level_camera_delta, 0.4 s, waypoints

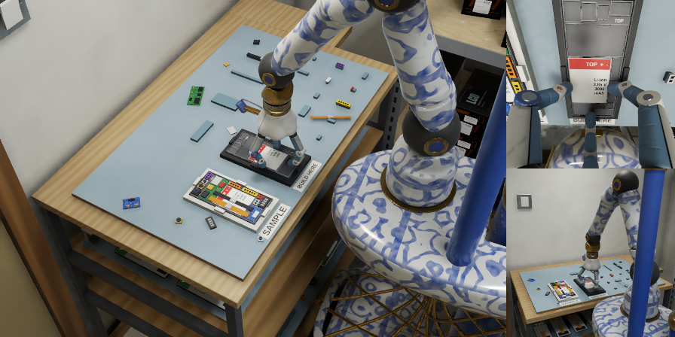R 20 1077 1019, 0 100 0, 87 0 50, 58, tips 0 -38 146, 32 18 146, -31 18 146. Base. Camera 1120, -2 74 67, 100 3 0

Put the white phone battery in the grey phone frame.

R500494500500500500506t500498500i503501500m497502500 B500500500
